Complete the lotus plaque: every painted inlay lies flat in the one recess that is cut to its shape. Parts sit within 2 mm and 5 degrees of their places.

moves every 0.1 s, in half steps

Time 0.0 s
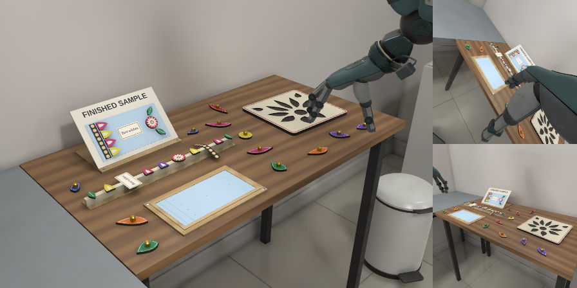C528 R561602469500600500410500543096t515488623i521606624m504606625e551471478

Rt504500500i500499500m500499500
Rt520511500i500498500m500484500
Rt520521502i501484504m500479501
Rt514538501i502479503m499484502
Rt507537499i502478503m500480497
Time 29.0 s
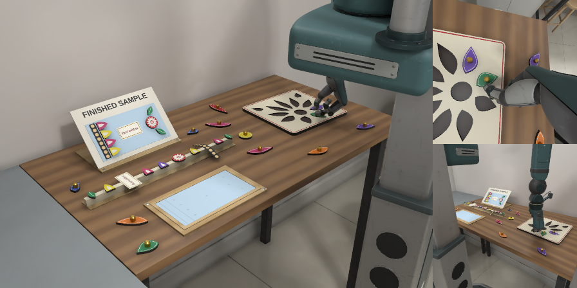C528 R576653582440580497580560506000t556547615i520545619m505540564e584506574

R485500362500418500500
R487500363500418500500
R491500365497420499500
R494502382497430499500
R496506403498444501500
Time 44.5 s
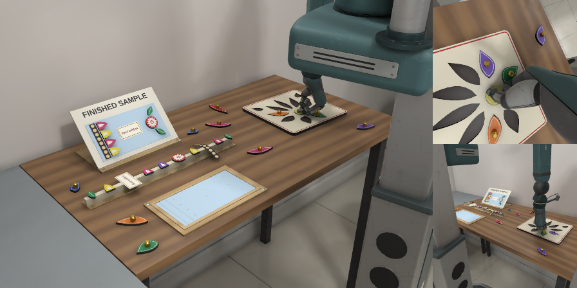C528 R565658600447580529570560462000t546547619i520545620m505540564e571512575

Rt501501499
hold
Rt501500499
hold
hold
Rt501500500
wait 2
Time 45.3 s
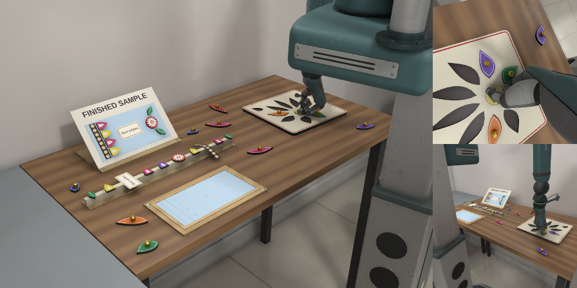C528 R565658600447580529570560462000t548547618i520545620m505540564e571512575

R499500498t512501495
hold
Rt510501496
Rt501500500
Rt497500501
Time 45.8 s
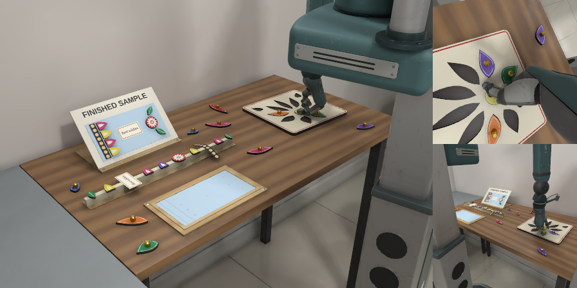C528 R565658600447580529570560462000t560547614i520545620m505540564e571512575

Rt496500501
R499496498
R494486494500498500500
R488476486500492500500
R468470463500482500500
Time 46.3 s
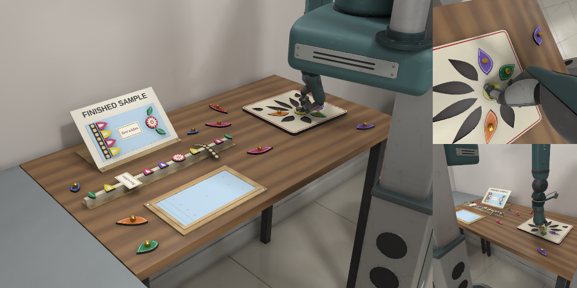C528 R563654598446580527571560464000t556548614i520545620m505540564e570509575

R448470440500470500500
R425480416500454500500
R411492398500442500500
R402500390500436500500
R401500388500432500500
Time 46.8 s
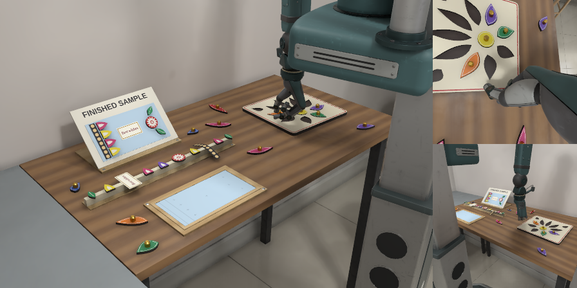C528 R541651573440580500580560500000t556547614i520545620m505540564e552503571

R399500389500428500500
R399500389500424500500
R398500387500420500500
R402500385500418500500
R409500382500416500500
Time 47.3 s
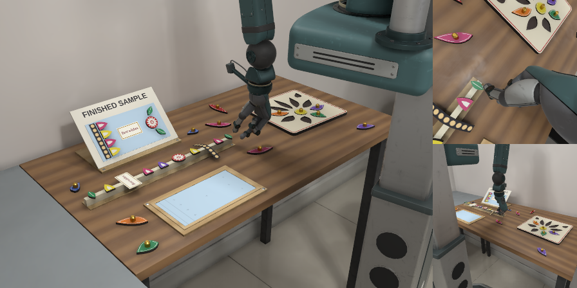C528 R516651542454580461561560552000t556547614i520545620m505540564e521504555

R416500378500416500500
R422500374500416500500
R430500372500416500500
R437500370500416500500
R442500372500418500500
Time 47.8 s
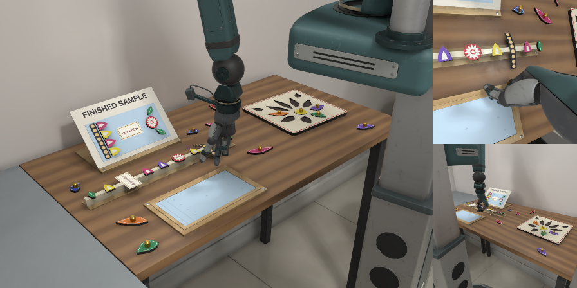C528 R499651508493580440509560579000t556547614i520545620m505540564e497504523

R444500375500422500500
R443500381500424500500
R440500385500428500500
R436500389500432500500
R432500391500436500500
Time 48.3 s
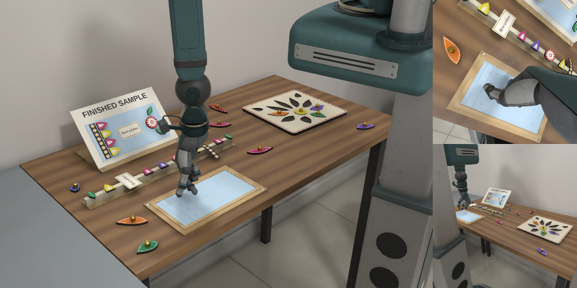C528 R486651478532580448459560568000t556547614i520545620m505540564e491504490

R430500395501440502500
R430500399499444503500
R430500404500448500500
R437504416500456500500
R449510433500466500500
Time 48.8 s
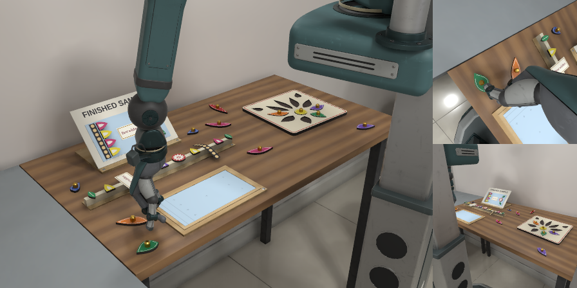C528 R470652455551580468433561543000t556547614i520545620m505540564e492508471

R467514457499480503500
R484514479499490503500
R494508494
hold
R500500500500500500500
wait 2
Rt494500503
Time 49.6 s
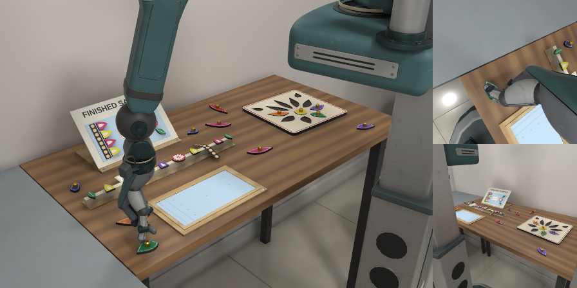C528 R466654451553580472430560538000t556547614i520545620m505540564e492513467

hold
hold
hold
hold
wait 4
R496504497t500499500
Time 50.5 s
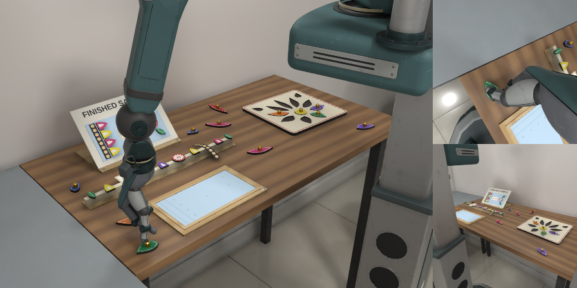C528 R466654451553580472430560538000t550547617i520545620m505540564e492513467

R495510496
R496514493t500499500
R496514493t500499500
R498516497t500499500
R500518500t500499500
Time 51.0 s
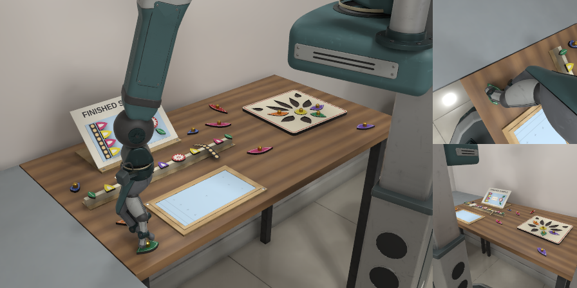C528 R465657449553580472430560538000t550546617i520545620m505540564e492517466

Rt500499500
R500504500
R500500500
hold
Rt497500501
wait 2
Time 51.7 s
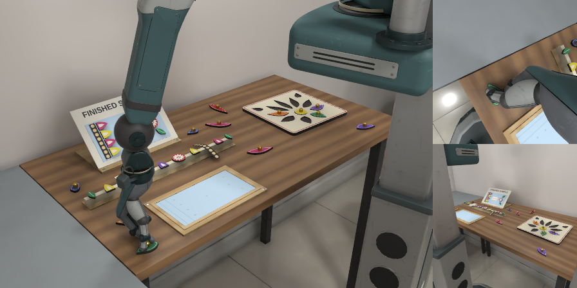C528 R465659449553580472430560538000t548545618i520545620m505540564e492518466

Rt497500501
hold
Rt497500501
Rt497501500
Rt497503500
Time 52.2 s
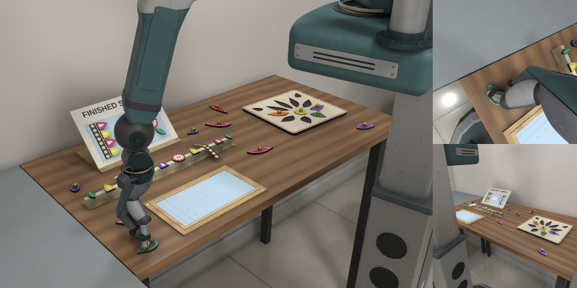C528 R465659449553580472430560538000t545545619i520545620m505540564e492518466

hold
hold
Rt498501500
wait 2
R504484507500498500500
R512468516500494500500
R530460541500484500500
